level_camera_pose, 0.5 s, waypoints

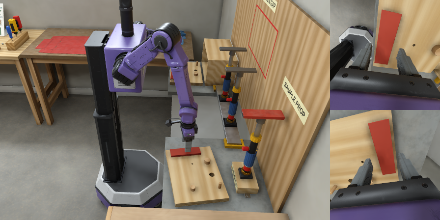R 116 926 951, 1 100 0, -13 0 99, 61. L 78 922 1727, 0 100 -1, 100 0 -6, 59. Base. Camera 1808, 1 60 80, 100 -1 0
R529731488501600500487500599061 L519731682500600499600500494059 B500500500

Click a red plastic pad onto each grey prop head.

R529743488 L520742682500600500600500494059
